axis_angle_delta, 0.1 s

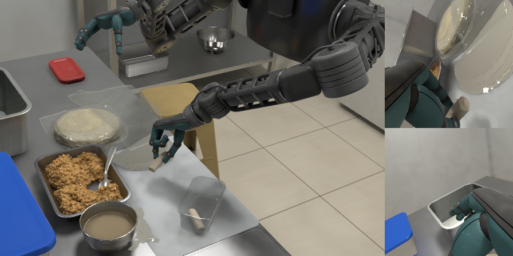R 545 -259 317, 66 39 -64, 55 -84 5, 96, tips 15 -12 123, 21 106 124, 4 106 125, -13 107 122. L 521 -23 72, 48 11 -87, -30 95 -5, 6, tips 15 -31 124, 16 -59 126, 7 -44 69, -10 -41 62. Camera 1280 856 918, -59 -60 -54, -73 68 5

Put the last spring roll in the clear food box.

right position: 0.0 0.0 0.0
left position: -0.1 1.1 3.1; rotation: -0.33 -0.05 0.94 10.0; gripper: 0.0; thumb: 0.0 -0.3 -0.1; index: 0.0 0.3 -0.1; middle: 0.0 0.0 0.1; ring: 0.0 0.0 0.0
